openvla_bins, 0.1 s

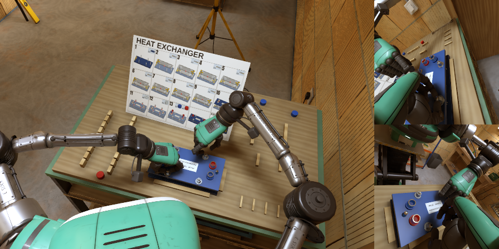R 64 89 933, -4 59 80, -90 33 -29, 10, tips 17 29 107, 18 65 107, 6 43 74, -10 40 66, -21 39 60. L -63 155 919, -3 58 81, -99 12 -12, 2, tips 17 -34 106, 18 -58 108, 7 -45 63, -10 -43 56, -22 -42 51. Base. Camera 907, 4 -59 -81

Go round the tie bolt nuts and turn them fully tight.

129 129 130 128 128 128 28 128 128 128 128 128 128 128 128 128 128 128 128 128 128 128 128 128 128 128 128 128 0 128 128 128 128 128 128 128 128 128 128 128 128 128 128 128 128 128 128
